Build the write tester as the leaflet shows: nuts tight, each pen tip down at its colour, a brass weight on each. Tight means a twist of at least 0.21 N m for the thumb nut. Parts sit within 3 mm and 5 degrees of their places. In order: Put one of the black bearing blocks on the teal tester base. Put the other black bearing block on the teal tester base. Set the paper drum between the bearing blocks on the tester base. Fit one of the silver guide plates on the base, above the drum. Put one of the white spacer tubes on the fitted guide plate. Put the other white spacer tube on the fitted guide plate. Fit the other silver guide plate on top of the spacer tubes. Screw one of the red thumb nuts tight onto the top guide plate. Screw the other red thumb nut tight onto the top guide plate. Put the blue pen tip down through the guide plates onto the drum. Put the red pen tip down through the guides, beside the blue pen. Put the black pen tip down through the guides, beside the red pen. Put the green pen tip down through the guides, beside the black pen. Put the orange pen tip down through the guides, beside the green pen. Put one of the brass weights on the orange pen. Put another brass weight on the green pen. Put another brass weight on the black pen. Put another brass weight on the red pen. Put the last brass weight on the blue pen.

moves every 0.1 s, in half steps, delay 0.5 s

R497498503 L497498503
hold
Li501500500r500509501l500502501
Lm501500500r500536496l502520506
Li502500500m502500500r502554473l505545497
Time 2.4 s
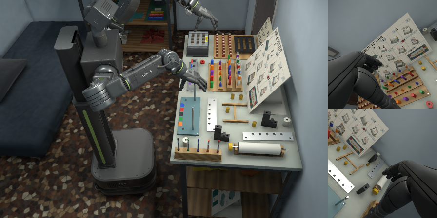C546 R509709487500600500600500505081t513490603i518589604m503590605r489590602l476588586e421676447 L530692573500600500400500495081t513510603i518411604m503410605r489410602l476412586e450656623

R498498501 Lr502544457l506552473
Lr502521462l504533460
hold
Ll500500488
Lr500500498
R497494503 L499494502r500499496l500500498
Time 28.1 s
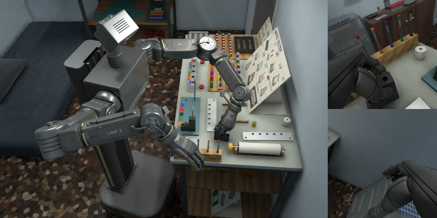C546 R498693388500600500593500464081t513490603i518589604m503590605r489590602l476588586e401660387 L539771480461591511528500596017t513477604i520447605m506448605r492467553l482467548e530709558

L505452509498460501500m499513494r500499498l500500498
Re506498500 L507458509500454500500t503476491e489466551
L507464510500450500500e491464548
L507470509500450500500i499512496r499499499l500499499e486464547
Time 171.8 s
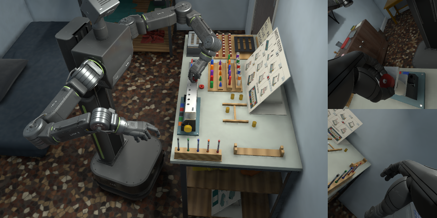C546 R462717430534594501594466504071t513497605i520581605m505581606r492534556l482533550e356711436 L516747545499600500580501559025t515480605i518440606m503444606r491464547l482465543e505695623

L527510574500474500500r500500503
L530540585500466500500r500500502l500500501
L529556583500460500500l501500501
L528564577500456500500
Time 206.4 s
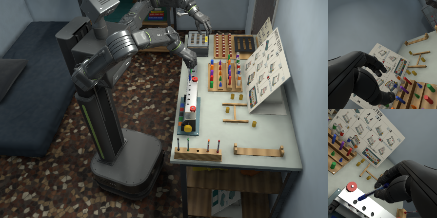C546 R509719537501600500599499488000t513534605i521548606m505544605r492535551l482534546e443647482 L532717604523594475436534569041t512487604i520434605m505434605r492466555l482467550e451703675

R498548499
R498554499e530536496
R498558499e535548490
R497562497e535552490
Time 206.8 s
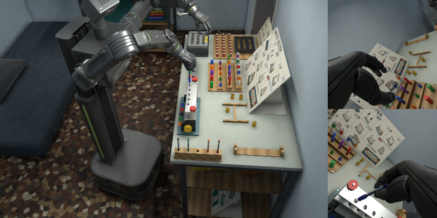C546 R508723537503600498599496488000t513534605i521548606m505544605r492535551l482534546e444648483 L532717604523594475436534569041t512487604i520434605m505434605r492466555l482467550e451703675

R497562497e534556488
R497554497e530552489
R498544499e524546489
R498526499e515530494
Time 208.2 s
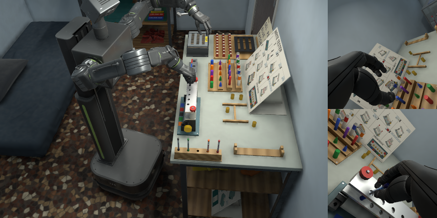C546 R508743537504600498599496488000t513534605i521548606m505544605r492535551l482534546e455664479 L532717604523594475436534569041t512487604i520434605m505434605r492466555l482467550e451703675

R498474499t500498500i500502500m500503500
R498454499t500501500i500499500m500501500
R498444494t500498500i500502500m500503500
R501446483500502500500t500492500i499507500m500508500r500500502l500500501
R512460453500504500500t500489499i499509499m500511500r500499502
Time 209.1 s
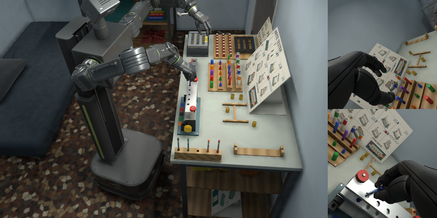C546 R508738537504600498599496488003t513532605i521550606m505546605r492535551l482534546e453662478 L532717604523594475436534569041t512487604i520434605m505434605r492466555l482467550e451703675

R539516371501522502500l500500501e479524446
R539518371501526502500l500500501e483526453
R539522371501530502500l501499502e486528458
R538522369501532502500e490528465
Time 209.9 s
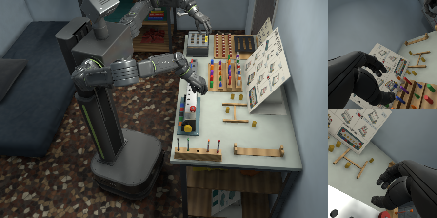C546 R518735506502600498596498473022t513522605i520557605m505557605r492534555l482534549e445664462 L532717604523594475436534569041t512487604i520434605m505434605r492466555l482467550e451703675

R539530373500522500500
R536534376500518500500
R532538385500516500500
R525540410
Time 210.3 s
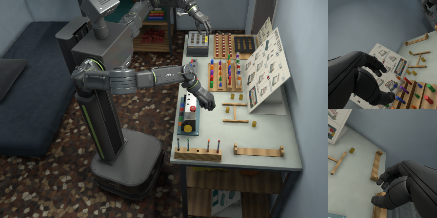C546 R525739484501600499590499456022t513522605i520557605m505557605r492534555l483533550e443669456 L532717604523594475436534569041t512487604i520434605m505434605r492466555l482467550e451703675

R517538441499508498500
R508528469
hold
hold
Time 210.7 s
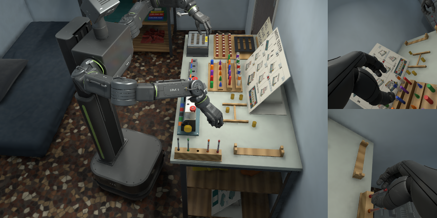C546 R532744464500600500583500445022t513522605i520557605m505557605r492534555l483533550e443677451 L532717604523594475436534569041t512487604i520434605m505434605r492466555l482467550e451703675

hold
hold
R498520501
R500540500t500505500i500497500m500497500
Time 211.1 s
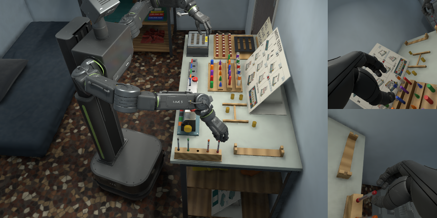C546 R535751452500600500580500440022t513522605i520557605m505557605r492534555l483533550e445684450 L532717604523594475436534569041t512487604i520434605m505434605r492466555l482467550e451703675

R500554500t500507500i500495500m500495500
R500554500i500495500m500495500
R498538501t499507500i500495500m500494500
Rt499506500i500495500m500494500
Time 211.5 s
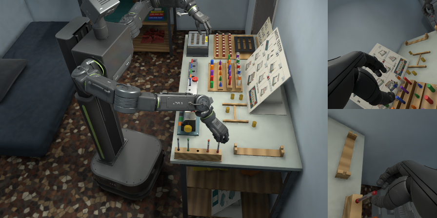C546 R535751451500600500580500440022t513522605i520557605m505557605r492534555l483533550e445685450 L532717604523594475436534569041t512487604i520434605m505434605r492466555l482467550e451703675

Rt500506500i500494500m500494500
Rt500506500i500494500m500494500
Rt500502499i500494500m500500499
Rt500507498i499498499m500497498
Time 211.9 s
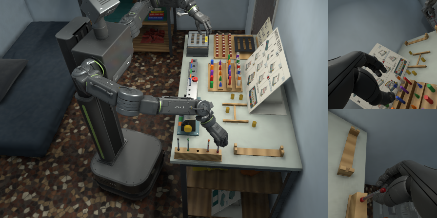C546 R536760451500600500580500440011t513528605i520552605m505552606r492534555l483533550e447689451 L532717604523594475436534569041t512487604i520434605m505434605r492466555l482467550e451703675

Rt500508497m500496498r500500498l500500498
Rt500509497i499500499m500494498
R498484499m500495498r500500498l500500498
R498460499t500507498i500498500r500500498l500500498
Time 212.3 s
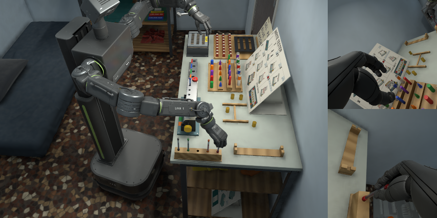C546 R536761451500600500580500440002t513533606i520546606m505548607r492534555l483533550e447690451 L532717604523594475436534569041t512487604i520434605m505434605r492466555l482467550e451703675

R498434499
R496420501
R490416515500498500500
R482418540r499501499l500501499e488450503
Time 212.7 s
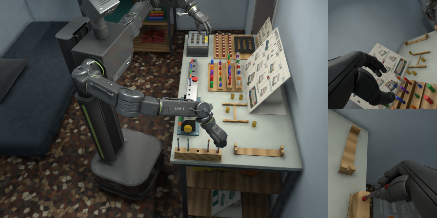C546 R536761451500600500580500440000t513534605i520545605m506548606r492534553l482533549e447690451 L532717604523594475436534569041t512487604i520434605m505434605r492466555l482467550e451703675

R472422570501496502500e488444508
R462426596501496502500e489442513
R456428612500494500500e490442517
R452430619500492500500
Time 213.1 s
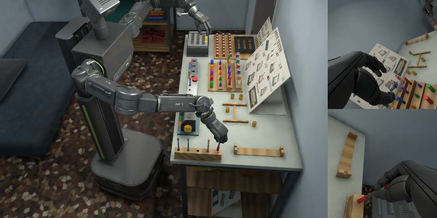C546 R536751451500600500580500440000t513534605i520545606m506548606r492534552l482533547e445686450 L532717604523594475436534569041t512487604i520434605m505434605r492466555l482467550e451703675

R451432624500490500500
R449434624501490502500
R450436626502488501500e502450537
R450438626502488501500e504446545
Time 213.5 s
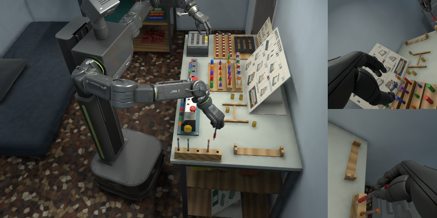C546 R532739463500600500581500442000t513534605i520545606m506548606r491534551l482534546e443678451 L532717604523594475436534569041t512487604i520434605m505434605r492466555l482467550e451703675

R449440629501488502500e502432560
R447442629501490502500e501430570
R447448631501490502500e498424584
R447456631e499434585
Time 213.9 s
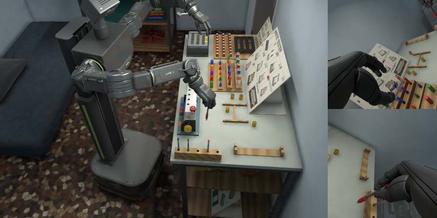C546 R524728483500600499584499446000t513534605i520545606m506548606r491534551l482534546e442669454 L532717604523594475436534569041t512487604i520434605m505434605r492466555l482467550e451703675

R451470622500494500500e504452580
R455490608e511472570
R467510582502496499500e516488551
R479532550e520502534
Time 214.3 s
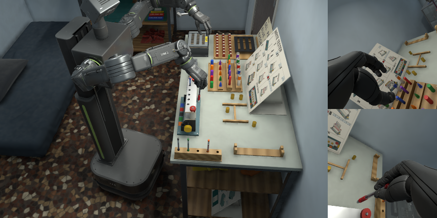C546 R517718504500600500587500451000t513534605i520545606m506548606r491534551l482534546e442658463 L532717604523594475436534569041t512487604i520434605m505434605r492466555l482467550e451703675

R486536525
R492526508
hold
hold
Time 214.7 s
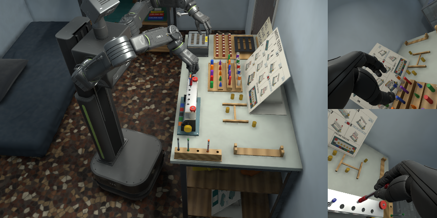C546 R509714524500600499589499454000t513534605i520545606m506548606r491534551l482534546e442649476 L532717604523594475436534569041t512487604i520434605m505434605r492466555l482467550e451703675

hold
hold
R496502501498500499500
R494504502496500495500
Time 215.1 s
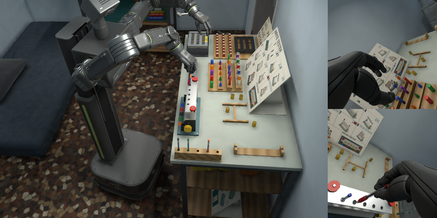C546 R508719529500600500589500455000t513534605i520545606m506548606r491534551l482534546e445649480 L532717604523594475436534569041t512487604i520434605m505434605r492466555l482467550e451703675

R493506504496498493500
R493508504495498491500
R494514502496500493500
R494522502496500495500
R496528499
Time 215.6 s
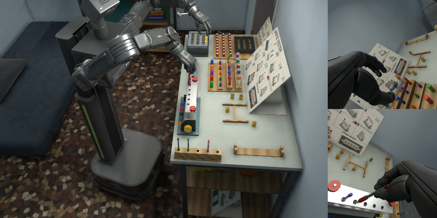C546 R508719529500600500589499455000t513534605i520545606m506548606r491534551l482534546e445650480 L532717604523594475436534569041t512487604i520434605m505434605r492466555l482467550e451703675

R498532499
R498540499
R498548499
R497554497e520520513
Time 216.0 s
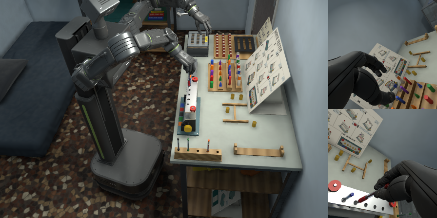C546 R507721530505600497589494456000t513534605i520545606m506548606r491534551l482534546e445649482 L532717604523594475436534569041t512487604i520434605m505434605r492466555l482467550e451703675

R497558497
R497560497
R498560499
R498552499
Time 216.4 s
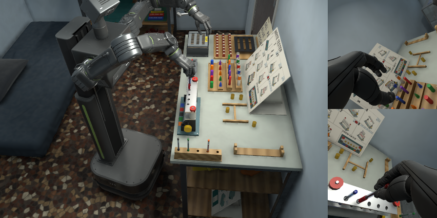C546 R507727530505600496589494456000t513534605i520545606m506548606r491534551l482534546e447651483 L532717604523594475436534569041t512487604i520434605m505434605r492466555l482467550e451703675

R498540499
R497524497
hold
hold
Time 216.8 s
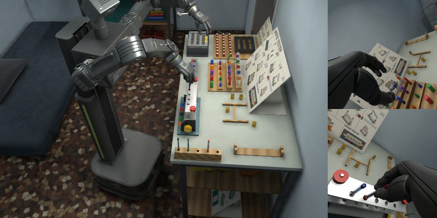C546 R507737529505600496589494456000t513534605i520545606m506548606r491534551l482534546e450655484 L532717604523594475436534569041t512487604i520434605m505434605r492466555l482467550e451703675

hold
R498498499t500505498i500500499
Rt500502500i500500499m500498500
R498496499t500499500i500501500m500501500
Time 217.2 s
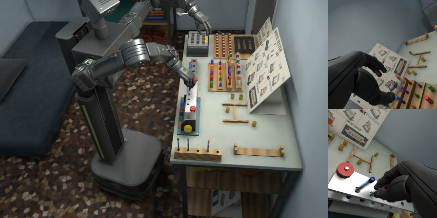C546 R507743529505600496589494456000t513534605i520545606m506548606r491534551l482534546e454658485 L532717604523594475436534569041t512487604i520434605m505434605r492466555l482467550e451703675

R498492501t500499500i500501501m500502500
R498472501t500498500i500502501
R498452499t500501500i499500500m500499500e481474497
R495442491500498500500t500498500i500503500m500502500
R492446479500496500500t500492499i500508499m500507499r500500502l500500501
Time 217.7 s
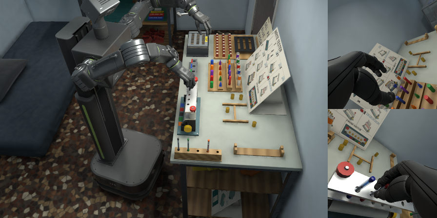C546 R507743529505600496589494456001t513533606i520545605m506549607r491534551l482534546e454659485 L532717604523594475436534569041t512487604i520434605m505434605r492466555l482467550e451703675

R486462448500488500500t500489499i500511500m500511499r500499502l500499502e467492432
R478482415500480500500t500491499i500508500m500507499r500500503e457512391
R475500389502468501500i500504500m499501500l501499502e442524367
R472510377503460503500t500499500r500500502
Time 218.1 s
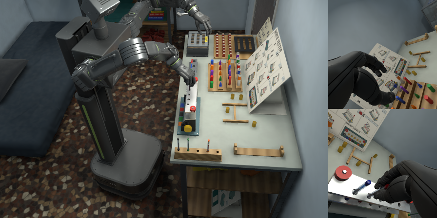C546 R507739529505600496589494456004t513532606i520547606m506550607r491534551l482534546e452657485 L532717604523594475436534569041t512487604i520434605m505434605r492466555l482467550e451703675

R472514383501456504500l500500501
R473516395501454502500r500500501l500500501
R474518408501452502500e419550396
R478518413501452502500e420566400
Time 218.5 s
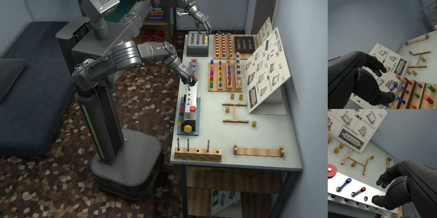C546 R505733520506600497592494463023t513522605i520557606m506559605r491534553l482533548e447654475 L532717604523594475436534569041t512487604i520434605m505434605r492466555l482467550e451703675

R478518415499452502500e421572412
R480518412499452502500e423572426
R480520412499450504500e425568438
R479520408499450504500
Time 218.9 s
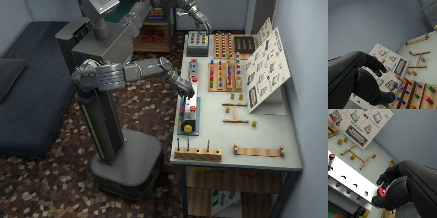C546 R501735502504600499599496487023t513522605i520557605m505557606r491534555l482533550e434659454 L532717604523594475436534569041t512487604i520434605m505434605r492466555l482467550e451703675

R476524401499450502500
R474528393499452502500
R472534385498456501500
R473540387500462500500
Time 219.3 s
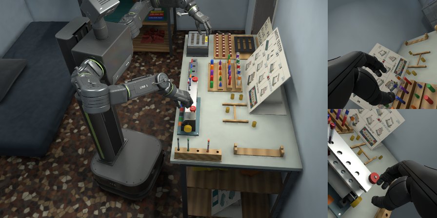C546 R498739488503600500599497514023t513522605i520557605m505557606r491534555l482533550e421670439 L532717604523594475436534569041t512487604i520434605m505434605r492466555l482467550e451703675

R477546409500472500500
R485544438498480501500
R491530467
R494516487
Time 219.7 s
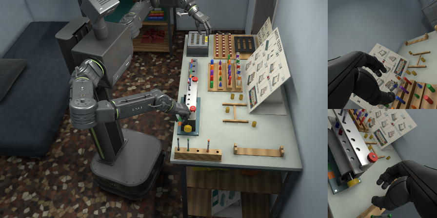C546 R494743472500600500592500540023t513522605i520557605m505557606r491534555l482533550e409680431 L532717604523594475436534569041t512487604i520434605m505434605r492466555l482467550e451703675

hold
hold
hold
R498520499e506502500
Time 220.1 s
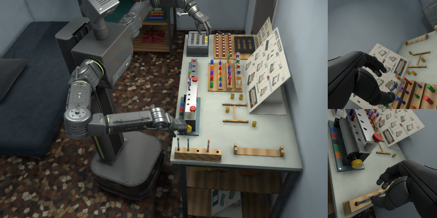C546 R491750457500600500584500554023t513522605i520557605m505557606r491534555l482533550e402689428 L532717603523594475436534569041t512487604i520434605m505434605r492466555l482467550e451703675

R499542498t500503500i500497500m500497500e513508501
R498556499t500506500i500495500m500494500e515516500
R498554501i500495500e513514501
R498538501t500505500i500494500m500494500
Rt500505500i500494500m500494500
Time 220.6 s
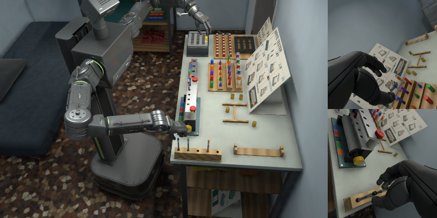C546 R491751456500600500584500555023t513522605i520557605m505557606r491534555l482533550e402690428 L532717603523594475436534569041t512487604i520434605m505434605r492466555l482467550e451703675

Rt500505500i500494500m500494500
Rt500505500i500494500m500494500
Rt500506500i500494500m500494500
R498500501502500499500t500505498i499497498m500498498
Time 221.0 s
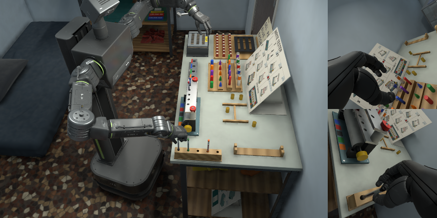C546 R491760456500600500584501555012t513527605i520552605m505552606r491534555l482533550e404692428 L532717603523594475436534569041t512487604i520434605m505434605r492466555l482467550e451703675

Rr500500498l500501498
Rl501500498
Ri499498499r500500497l501500498
R498484501l500500498
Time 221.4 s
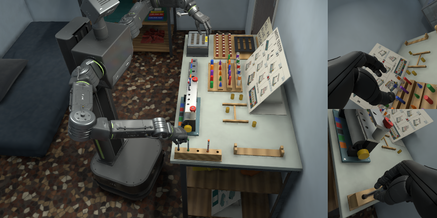C546 R491761456500600500584501555002t513531605i521546606m505545606r491534555l482533550e404692428 L532717604523594475436534569041t512487604i520434605m505434605r492466555l482467550e451703675

R498462501
R498438501
R498420501
R497410505500502500500
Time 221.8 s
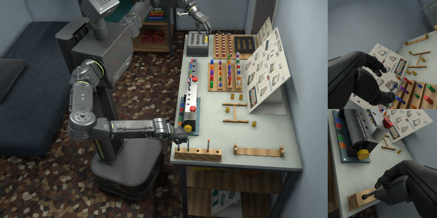C546 R491761456500600500584500555000t512533604i520547605m505545605r491534553l482533548e404693428 L532717603523594475436534569041t512487604i520434605m505434605r492466555l482467550e451703675

R499402513500504500500e491462505
R504398528500506500500
R509398547500508500500
R515404569500510500500
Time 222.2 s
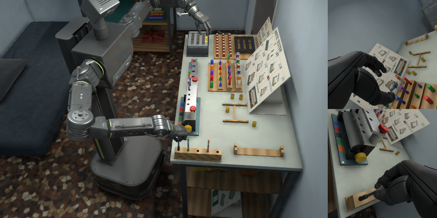C546 R491755456500600500584500555000t512533604i520547605m505545605r491534552l482533547e403692428 L532717603523594475436534569041t512487604i520434605m505434605r492466555l482467550e451703675

R520410588500514500500
R523420604500518500500e548432530
R523428614500520500500e554424539
R525436620500522500500e561420549
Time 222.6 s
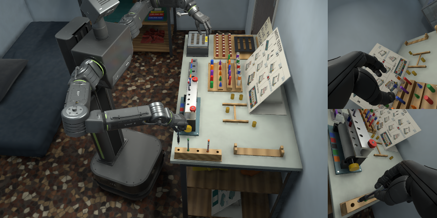C546 R491739459500600500585500553000t512533604i520547606m505545604r491534552l482533547e401686428 L532717603523594475436534569041t512487604i520434605m505434605r492466555l482467550e451703675

R526444624500524500500e566420558
R527450625502524499500e569422568
R527456627501522498500e571426576
R527464627501518498500e571432584
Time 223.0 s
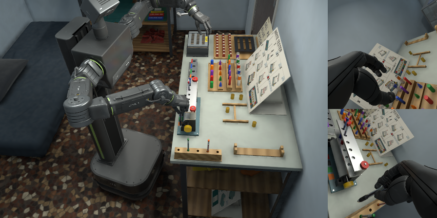C546 R495725473500600500589500546000t512533604i520547606m505545604r491534552l482533547e406677431 L532717603523594475436534569041t512487604i520434605m505434605r492466555l482467550e451703675

R527474625499516498500e570442588
R523488614502512499500e565456586
R520508594502510499500
R512526567
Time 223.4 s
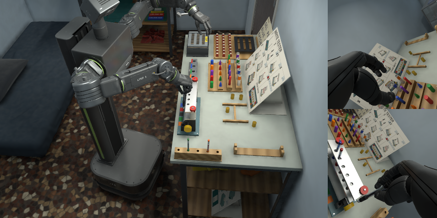C546 R500716493499600500594501534000t512533604i520547606m505545604r491534552l482533547e416664440 L532717604523594475436534569041t512487604i520434605m505434605r492466555l482467550e451703675

R507540540
R501538518
R498526507
hold
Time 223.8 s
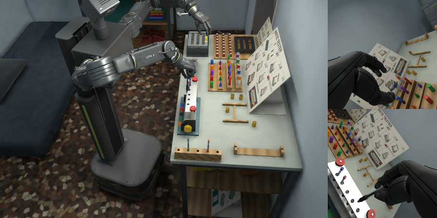C546 R505712513500600499597500525000t512533604i520547606m505545604r491534552l482533547e428654454 L532717604523594475436534569041t512487604i520434605m505434605r492466555l482467550e451703675

hold
hold
hold
R495502497501502498500
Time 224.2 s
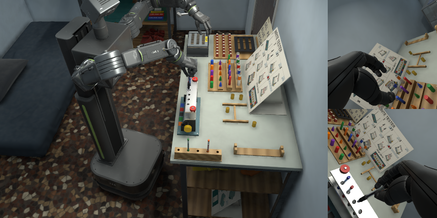C546 R507718520500600500597500524000t512533604i520547606m505545604r491534552l482533547e434653461 L532717604523594475436534569041t512487604i520434605m505434605r492466555l482467550e451703675

R495506497503502495500
R493512496504502493500
R493516496504500493500
R493522498
R496526499e507504502
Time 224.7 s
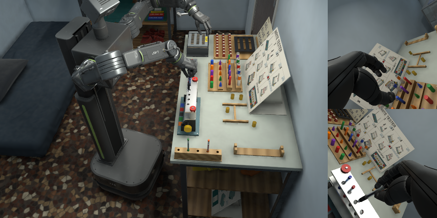C546 R507719521500600500597500524000t512533604i520547606m505545604r491534552l482533547e435653461 L532717604523594475436534569041t512487604i520434605m505434605r492466555l482467550e451703675

R496530499499500498500
R498536499
R498542499
R498548499
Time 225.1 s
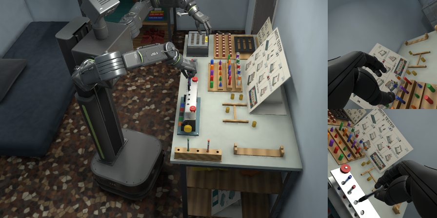C546 R506721520503600502597497523000t512533604i520547606m505545604r491534552l482533547e434653460 L532717604523594475436534569041t512487604i520434605m505434605r492466555l482467550e451703675

R498552499
R497554497
R498556499
R498554499e525530499
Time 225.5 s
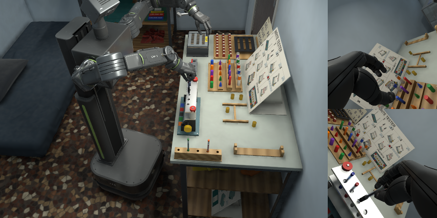C546 R506726520504600502597495523000t512533604i520547606m505545604r491534552l482533547e436654460 L532717604523594475436534569041t512487604i520434605m505434605r492466555l482467550e451703675

R498546499e521526500
R499536496e516522500
R497522497
R498510499
